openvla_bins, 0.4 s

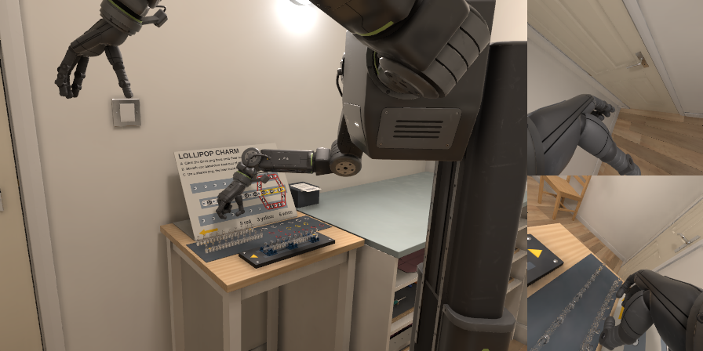R -104 137 1143, 1 97 23, -82 14 -55, 21, tips 13 15 90, 14 61 91, 5 37 62, -8 34 54, -18 33 49. L -282 -144 620, -1 97 23, 100 3 -7, 81, tips 13 10 103, 18 -89 104, 3 -89 105, -11 -90 102, -24 -88 86. Base. Camera 466, 1 -97 -23

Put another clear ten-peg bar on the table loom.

123 128 128 128 128 128 68 129 127 128 128 131 128 128 128 129 128 128 128 128 128 129 128 128 128 128 128 128 255 128 128 128 128 128 128 128 128 128 128 128 128 128 128 128 128 128 128
